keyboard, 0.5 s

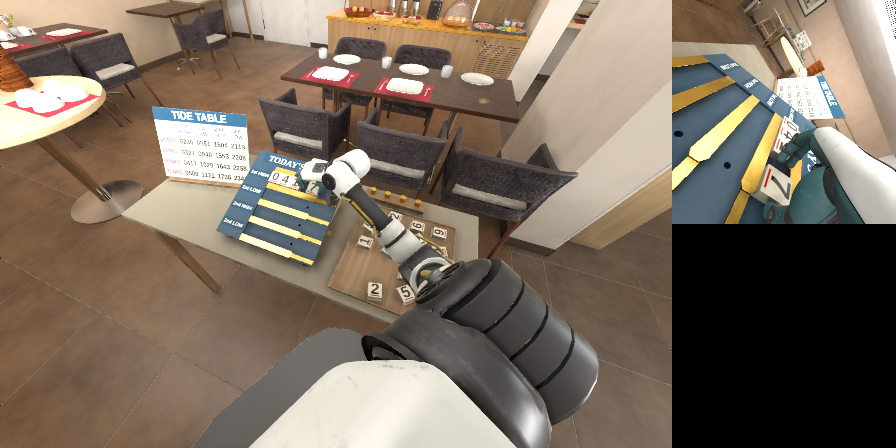R -72 533 585, -10 91 40, -93 -22 28, 50, tips 15 14 124, 24 80 125, 7 80 125, -10 41 60, -22 40 54. Base. Head -40 50. Camera 674, 1 78 62, 100 -2 0

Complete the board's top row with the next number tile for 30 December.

> a27 w10 i1 q1 j2 ring 0 0 1 little 0 0 1
